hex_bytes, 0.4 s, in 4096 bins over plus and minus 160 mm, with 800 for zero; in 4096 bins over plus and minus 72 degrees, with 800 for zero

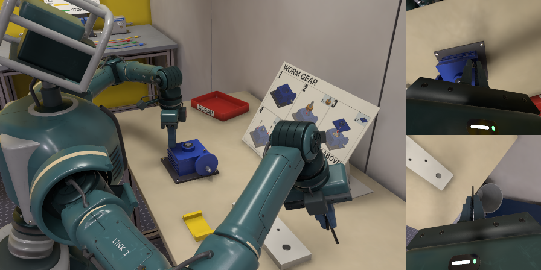R 222 482 573, 40 90 17, 90 -36 -24, 4. L -103 588 1073, -1 100 0, 4 0 100, 8. Base. Camera 666, -1 47 88, 100 2 0

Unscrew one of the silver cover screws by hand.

800800800800800800FED7FD8078007FD7FE24EFFF800800800
